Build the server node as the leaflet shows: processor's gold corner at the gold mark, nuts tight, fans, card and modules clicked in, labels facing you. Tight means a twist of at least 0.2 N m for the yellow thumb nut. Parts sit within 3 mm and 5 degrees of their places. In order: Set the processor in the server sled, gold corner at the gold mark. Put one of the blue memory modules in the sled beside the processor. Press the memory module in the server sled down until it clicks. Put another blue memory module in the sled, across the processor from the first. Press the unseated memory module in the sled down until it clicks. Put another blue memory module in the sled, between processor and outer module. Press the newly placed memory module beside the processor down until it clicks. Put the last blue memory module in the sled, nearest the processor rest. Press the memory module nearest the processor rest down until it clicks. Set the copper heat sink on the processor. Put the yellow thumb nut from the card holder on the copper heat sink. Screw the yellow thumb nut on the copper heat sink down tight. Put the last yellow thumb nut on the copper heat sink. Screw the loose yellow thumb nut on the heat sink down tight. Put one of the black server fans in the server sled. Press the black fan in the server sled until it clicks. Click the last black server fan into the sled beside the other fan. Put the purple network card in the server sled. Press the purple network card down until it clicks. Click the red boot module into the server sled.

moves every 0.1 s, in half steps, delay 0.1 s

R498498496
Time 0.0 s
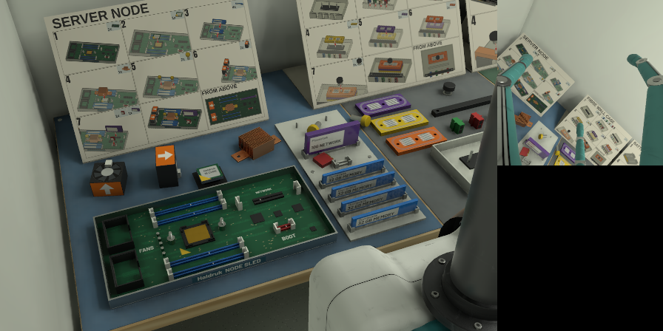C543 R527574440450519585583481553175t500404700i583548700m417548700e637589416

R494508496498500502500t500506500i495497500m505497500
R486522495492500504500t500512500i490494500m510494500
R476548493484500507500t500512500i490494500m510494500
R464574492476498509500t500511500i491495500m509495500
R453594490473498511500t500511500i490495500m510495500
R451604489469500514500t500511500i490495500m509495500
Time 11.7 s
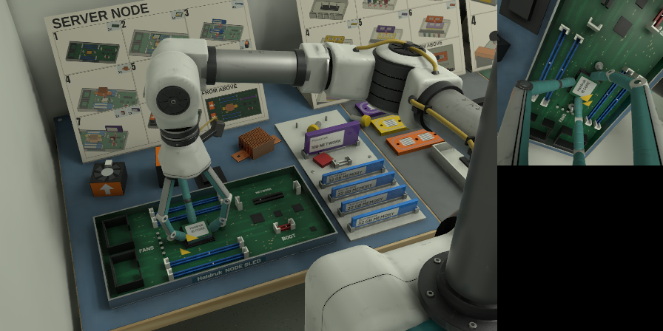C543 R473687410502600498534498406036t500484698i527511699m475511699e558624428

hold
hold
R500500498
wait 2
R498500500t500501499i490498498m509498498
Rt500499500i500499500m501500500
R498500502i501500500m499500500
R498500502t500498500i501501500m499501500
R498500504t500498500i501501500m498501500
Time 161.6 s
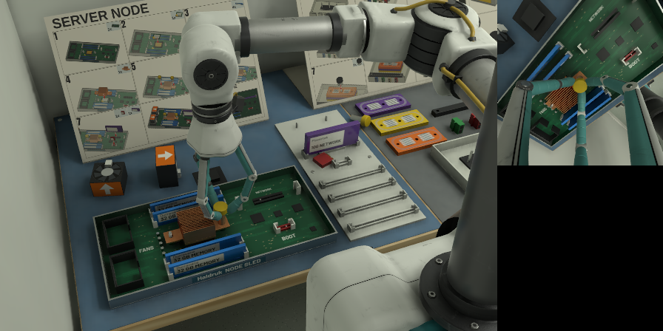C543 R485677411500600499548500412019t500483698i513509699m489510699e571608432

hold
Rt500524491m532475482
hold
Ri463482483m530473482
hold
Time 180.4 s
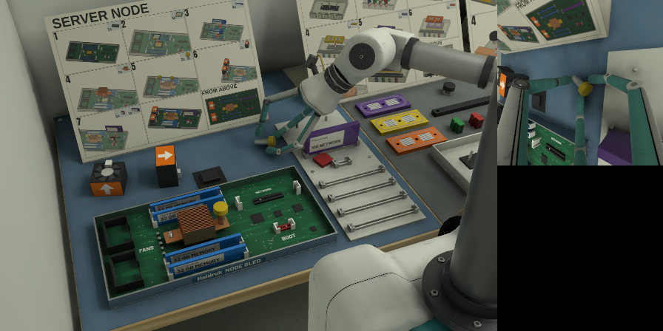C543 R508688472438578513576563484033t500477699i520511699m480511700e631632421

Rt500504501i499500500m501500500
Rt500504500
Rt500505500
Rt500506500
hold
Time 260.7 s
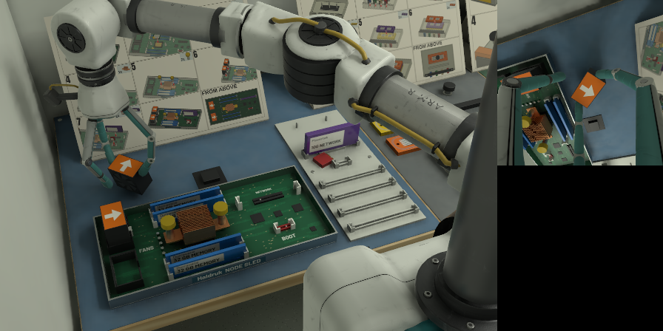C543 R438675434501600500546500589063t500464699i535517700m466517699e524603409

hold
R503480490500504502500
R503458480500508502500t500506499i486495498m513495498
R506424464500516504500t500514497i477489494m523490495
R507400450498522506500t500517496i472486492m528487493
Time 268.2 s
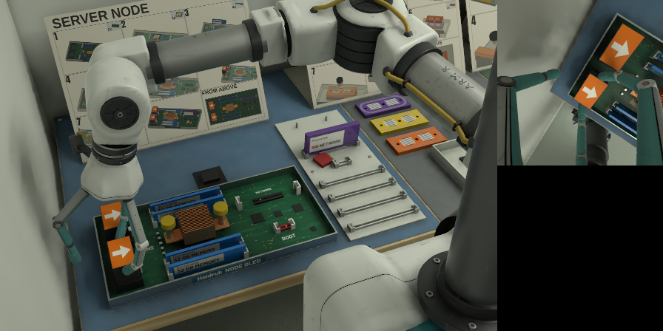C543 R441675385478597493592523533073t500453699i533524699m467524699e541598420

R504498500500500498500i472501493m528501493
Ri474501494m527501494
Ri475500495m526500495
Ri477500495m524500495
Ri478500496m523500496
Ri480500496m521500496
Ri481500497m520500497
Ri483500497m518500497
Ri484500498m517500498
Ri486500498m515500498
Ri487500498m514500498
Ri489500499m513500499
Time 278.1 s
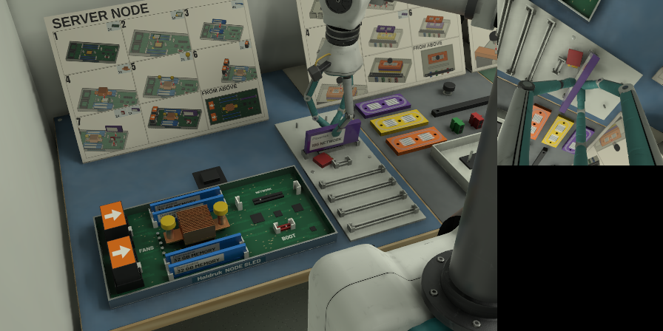C543 R540677466500600500467500594006t500486698i504505697m496505696e621605427

R432468429
R411474409498500498500e447482515
R403480399e441482515
R398484395
R400488395498500500500
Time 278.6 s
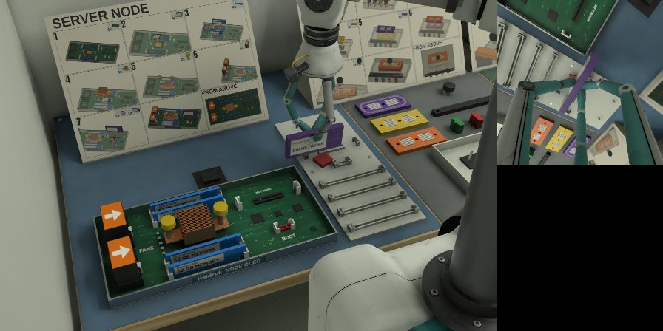C543 R528671454500600500467500594006t500486698i504505697m496505696e613601429

R400492395
R405496401
R424508420498498500500
R449516445
R474516469
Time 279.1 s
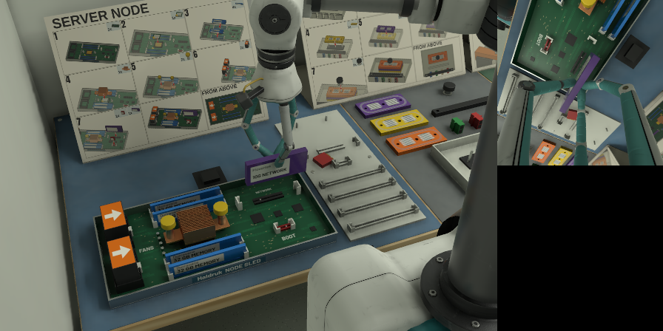C543 R508670434500600499466501594006t500486698i504505697m496505696e597600432

hold
hold
Ri482486490m518486490
R498498498
hold
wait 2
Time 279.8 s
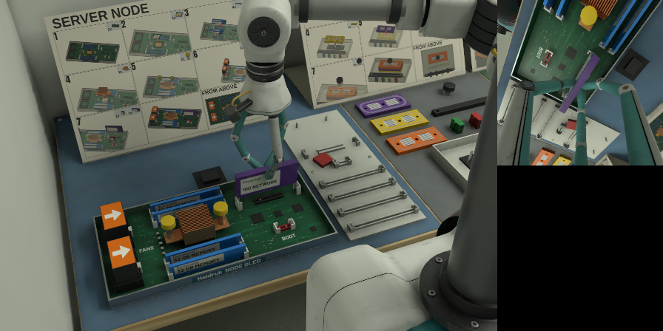C543 R505673431500600498466502594006t500486698i504505697m496505696e594601433

R500498498500502498500
hold
R502498498498502496500
R502500498
R502502498498502498500
R500508498
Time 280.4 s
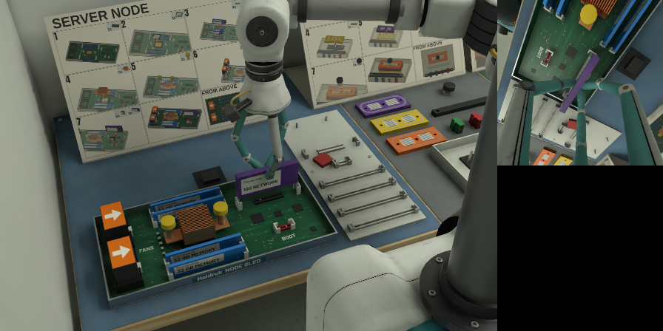C543 R506673431502600497467503594006t500486698i504505697m496505696e593601433

R500512498
R500516498
R500516498
R498514498
R498512496i483485491
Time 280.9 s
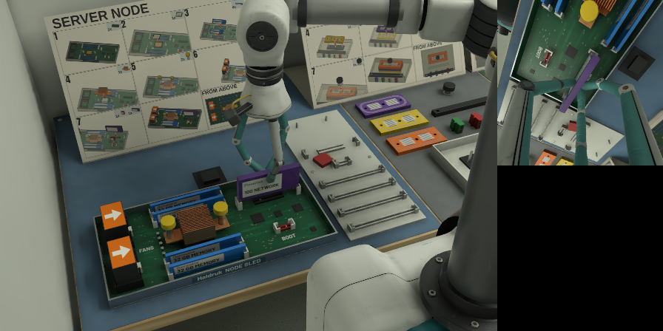C543 R506675431502600497468504595006t500486698i504505696m496505696e593602433

R496512496
R496510496
hold
Ri482487490
hold
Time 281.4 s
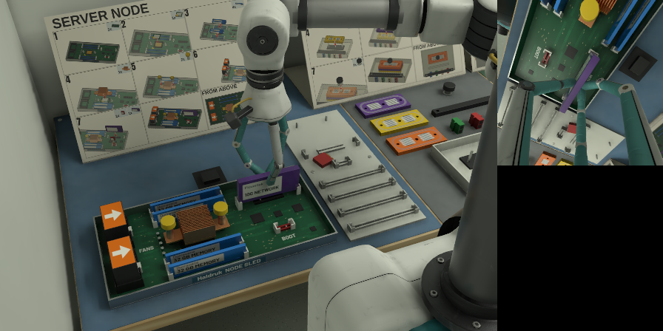C543 R506677431502600497467504594005t500486698i504505696m496505696e593603433

hold
R498496496
R498490496
R498482496
R500474496e504484498
R500466496
R502466498
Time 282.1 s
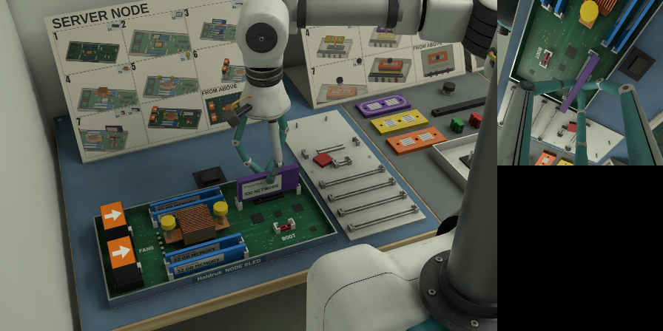C543 R506675431502600497467504594006t500486698i504505696m496505696e593602433

R500478498
hold
hold
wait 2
R500500496
R500502496
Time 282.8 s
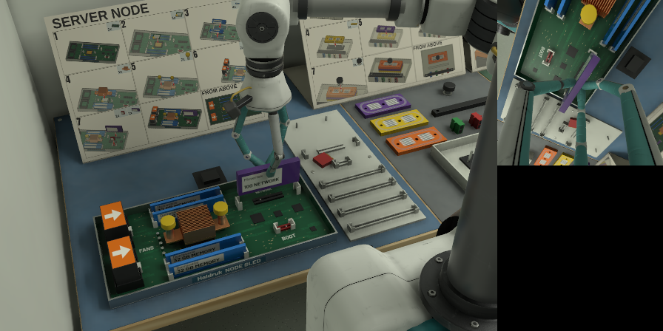C543 R506671431502600497467504594006t500486698i504506696m496505696e593600432

R500506496500498500500
R498510496
R498512496
R498514496500498498500
R498516498
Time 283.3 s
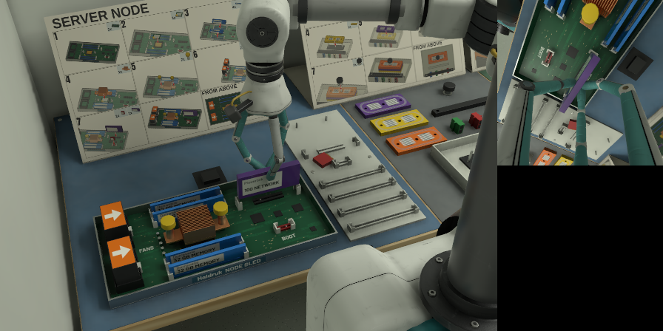C543 R506673430502600497467504594006t500486698i504506696m496505696e593601433

R498516498
R500514498
R502512498
hold
R502510500500500500500
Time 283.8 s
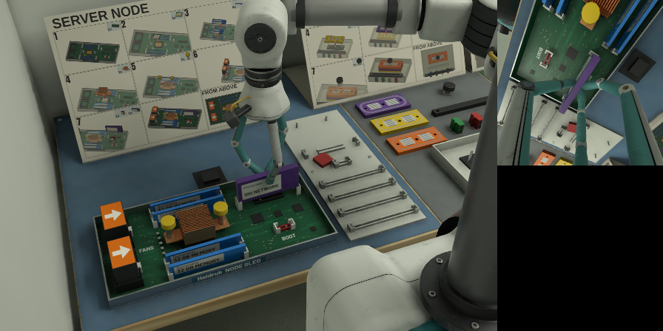C543 R506676430502600497466504594005t500486698i504506696m496505696e593602433

R502508500
hold
hold
hold
R502504498t500533485i467478479m533478479
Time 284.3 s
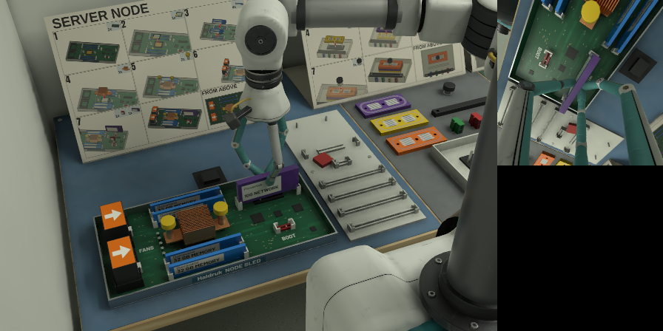C543 R506676430502600496466504594006t500486698i504506696m496505696e593603433

R502506498t500548473i450468460m549468461
R502510498t500549472i449467459m550467459
R500514496i449466458m550466459
R500518494t500547474m550466459
R502522494
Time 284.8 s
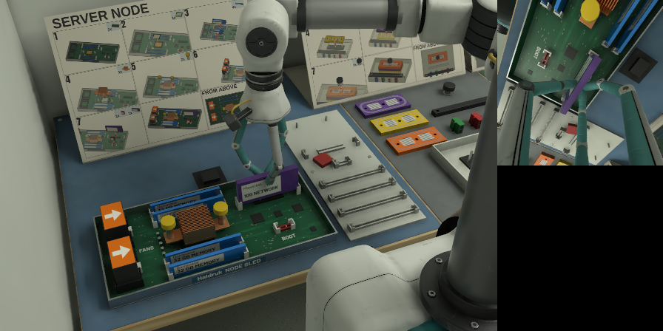C543 R506677431502600497466504594005t500489696i503507696m497507696e593603433

R502526494
R504530496
R504532496
R504534496
hold
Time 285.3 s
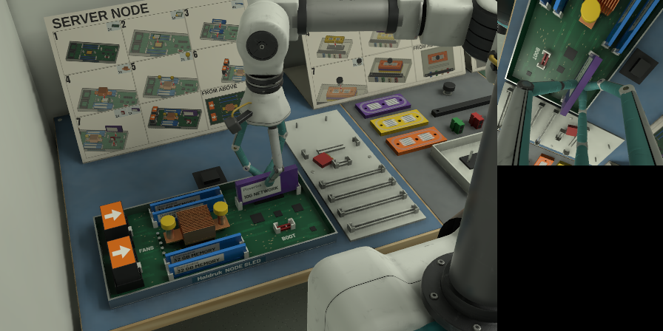C543 R506678430501600497466503594005t500489695i503507696m497507695e593604433

hold
R502516496
R502502496
R502498496
Rt500536484i460472472m540473473
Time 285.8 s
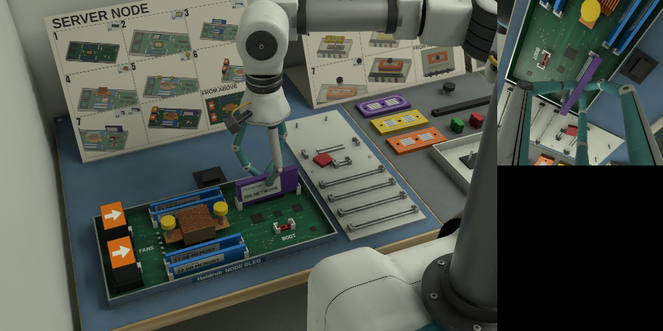C543 R506678430502600497466504594005t500489695i503507696m498507695e593604433

R504498494t500513496i485490493m515490493
Rt500499500i500500501m500500501
R502500496i501500500m499500500
R502500496t500498499i501500499m499500499
Rt500498500i501500499m499500499
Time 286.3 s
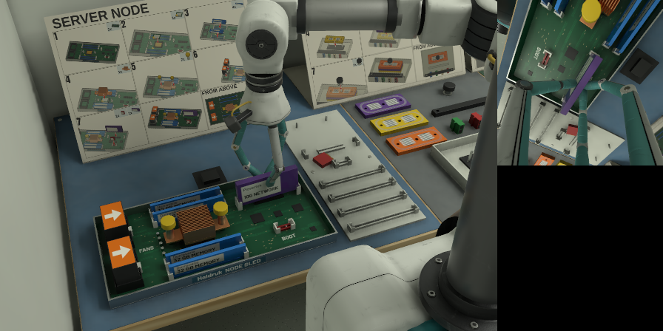C543 R506678430502600497466504594010t500487695i506509697m495509697e593603433

Rt500498499i501500499m498500499
Rt500498500
Rt500501500i501499500
Rt500502500m499499500
Rt500504500
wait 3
R498498498i501498500m499498501
hold
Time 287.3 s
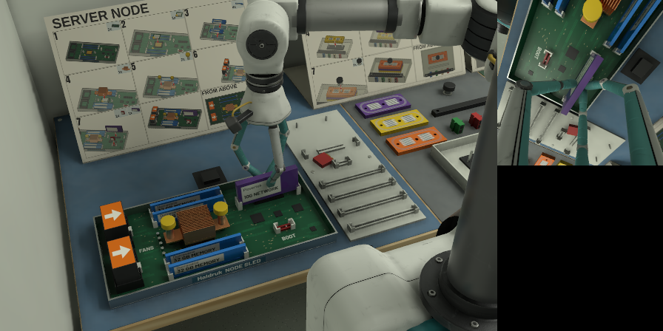C543 R506678430502600496466504594012t500487695i507510697m493510696e593604433

Rt500502499
Rm500498500
hold
Rt500503499i501498500
Rm500498499
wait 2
R500490498
R500484498i500497500
R500470498t500504499
R498462496m501498500
R498462496
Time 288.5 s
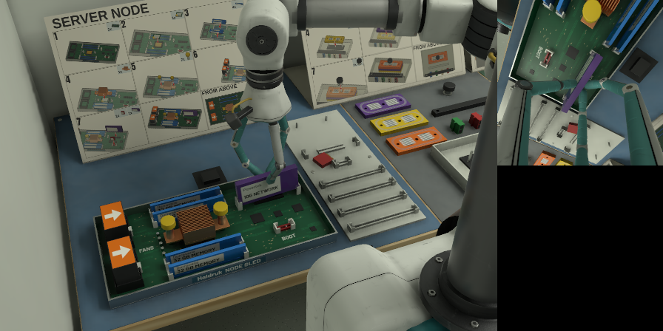C543 R506676430502600496466504594012t500488695i508510697m493510696e593603433

R498468496t500503499m501498500
R500480496t500489503i513504501m487504502
Rt500479505i520509502m479509503
R502496494t500474504i523512502m476511503
R501498490502500500500t500479502i517509501m481509501
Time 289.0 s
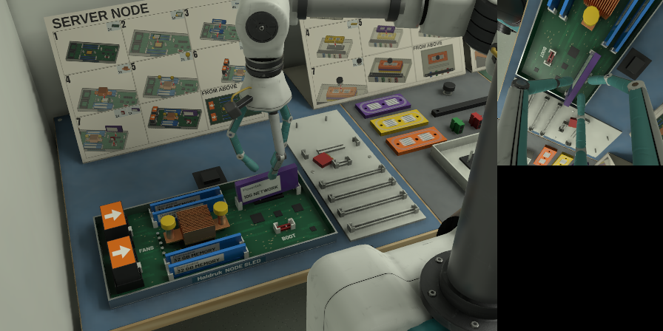C543 R506671430502600497466504594039t500475698i523514698m478514699e593600433

R503498488i510505501
R503498488502500502500
R503500490502502502500t500498500i502501500
R503500490
R503500488
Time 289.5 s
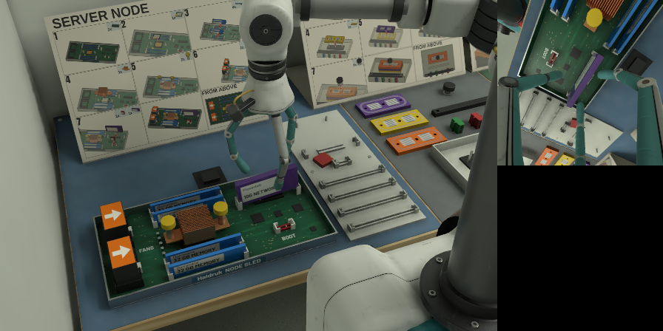C543 R507671428501600498466503594071t500458699i536521700m464521699e594600432

R501498488502500500500
R501498488e510496499
R501498490502500502500e506492498
R503500490e512498499
R503498488
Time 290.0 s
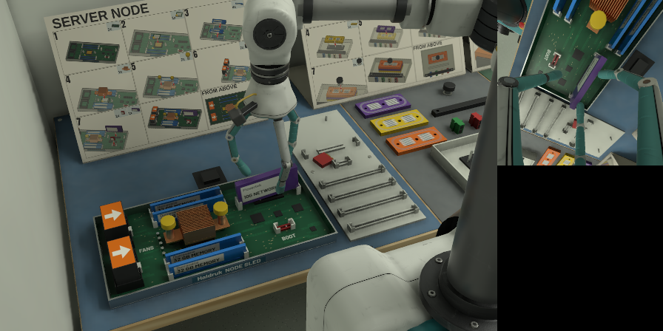C543 R508671427501600499467501594072t500458699i536521699m464522699e595599432

R503500488502502500500
R503498488
Rm499498501
R501498490
hold
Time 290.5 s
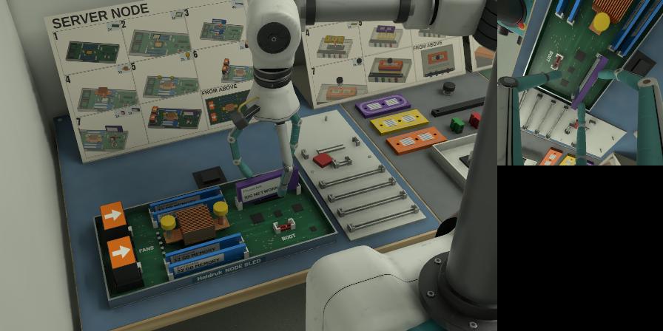C543 R508671425500600500467500594072t500458699i536521699m464524699e596599432

R500500494500500500500m498495500
R500500496
Rm498494500
hold
Rm498493500
hold
R502500494m498493500
R502502492m498492500
R503502488
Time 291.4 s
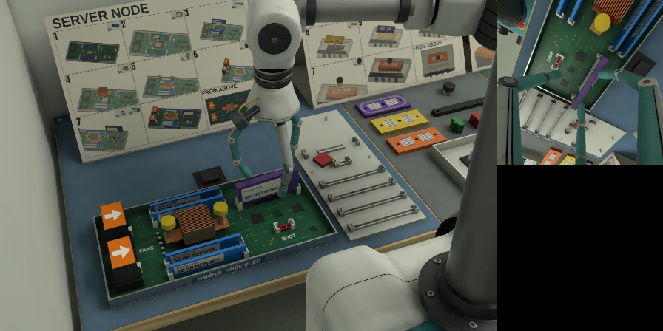C543 R508671425500600500467500594072t500458699i536521699m464524700e596599432

R503504486m498491500
R503506486m498490500
R503510488m498488500
R502516492m498486500
R502520496498502500500m499485500
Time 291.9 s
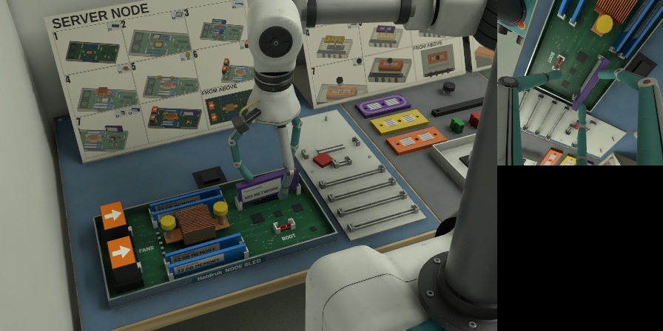C543 R508672424500600501466499594074t500458699i536521699m462527699e597599432

R500524496m499484500
R500528496m499483500
R502534496m500483500
R504538494i501502502m500483500
R506538494496502498500m502482499
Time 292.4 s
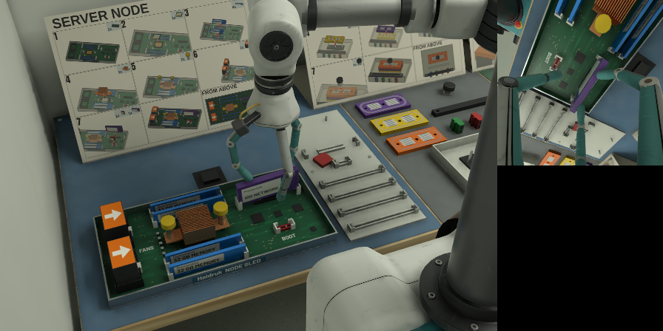C543 R508673425499600502466498594073t500458699i535519696m460525699e597600432

Ri503503504m503482499
R506536494i504504505m504481499
Ri505505506
Rm505480499
Ri506506507m506480499
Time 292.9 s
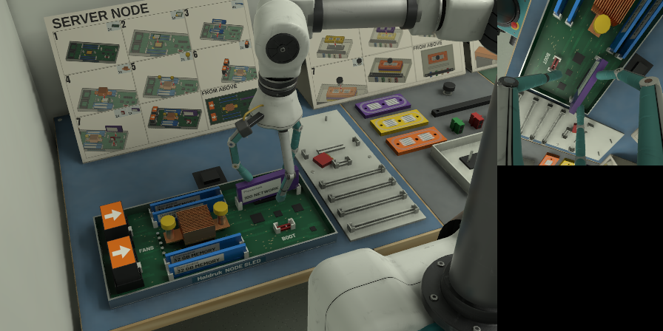C543 R508674425496600503466496594072t500458699i534519696m460524699e599601432

Rm506479499
Ri507507507m507479498
R506530492i508508507m507479498
R504522492i508509507
R504508492m508478498
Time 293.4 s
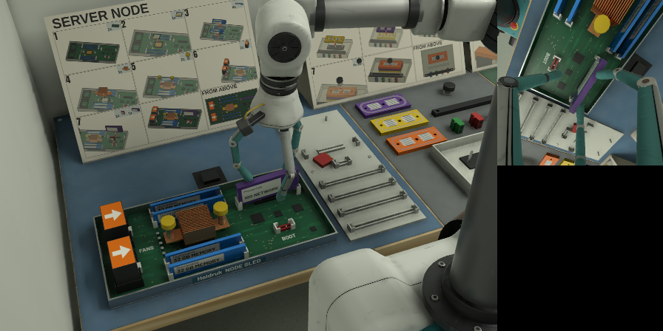C543 R508673425495600503466496594072t500458699i534518698m461523700e599601432

R504496492i508510506
R504488492i509510504m508477497
R501486490i509511503m508477496
R501488488i508511501m508477496
Ri499500498
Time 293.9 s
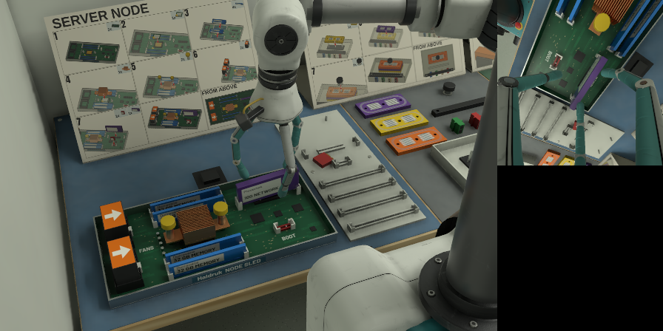C543 R508671425498600501466499594077t500458699i543528704m464521700e598600432

Ri495494496m506478496
R501496488i494493497
Ri497496498
hold
R501496488m505478495
R501494488
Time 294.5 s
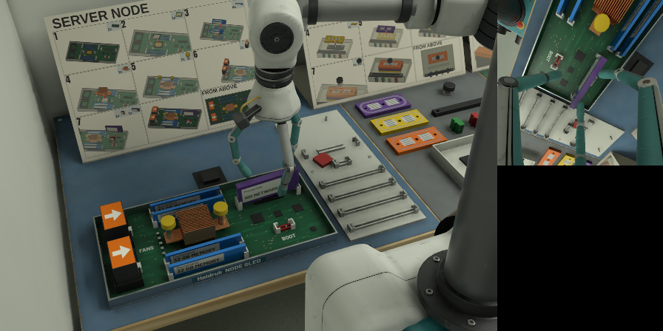C543 R508671425499600501466499594072t500458699i537522700m464522700e597599432

R503494488m504482496
R500496494m497514503
R500500494m495518504
R502500492498502498500m495516503
R502500492
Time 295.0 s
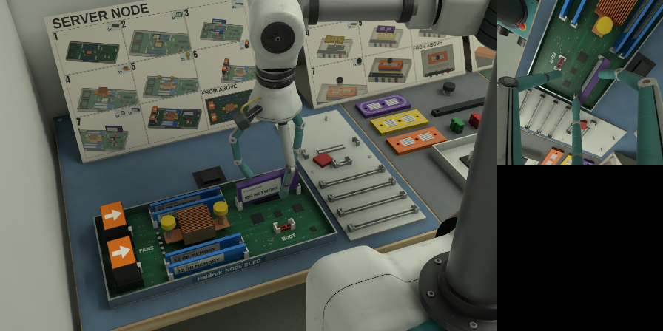C543 R509670423500600500467500594068t500458699i537522700m466514699e597599432

R500500494m499503500
hold
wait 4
R498500498
R498502498
R498502498502500500500
